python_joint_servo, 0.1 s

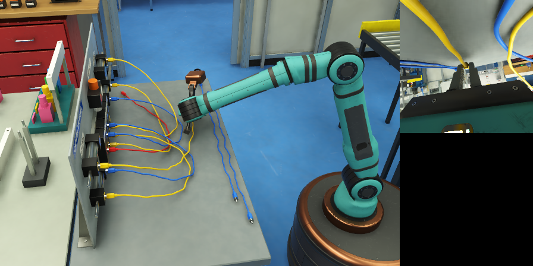R joints -7 16 99 -57 77 111, 801 -98 879, 8 -82 -57, 100 10 0, 14. Camera 617 1256 1803, 9 -79 -61, -99 -11 0
arm.servo_j([-0.117, 0.278, 1.723, -1.002, 1.346, 1.943])
arm.gripper.move(0.014)

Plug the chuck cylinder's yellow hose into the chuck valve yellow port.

arm.servo_j([-0.120, 0.228, 1.728, -1.024, 1.278, 1.847])
arm.gripper.move(0.000)
